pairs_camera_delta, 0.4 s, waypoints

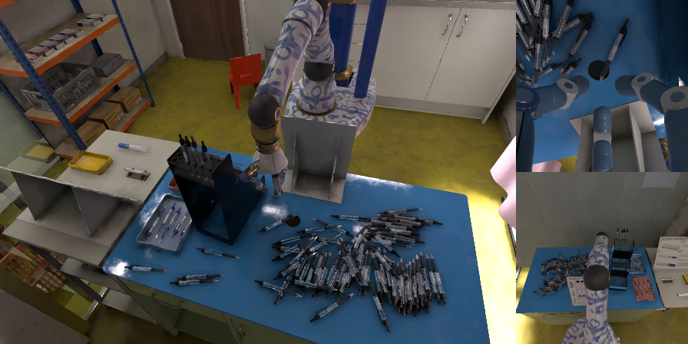R 42 49 842, 11 74 67, -30 -61 73, 27, tips 0 -22 146, 19 11 147, -18 11 146. Base. Camera 858, -7 -68 -73

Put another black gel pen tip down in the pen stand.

position x=+26 y=+141 z=+74 rotation rx=+5.0 ry=+0.7 rz=+4.2 thumb thumb_x=+0 thumb_y=+0 thumb_z=+0 index index_x=+0 index_y=+0 index_z=+0 middle middle_x=+0 middle_y=+0 middle_z=+0 | base forward=+0 left=+0 turn_left=+0.0
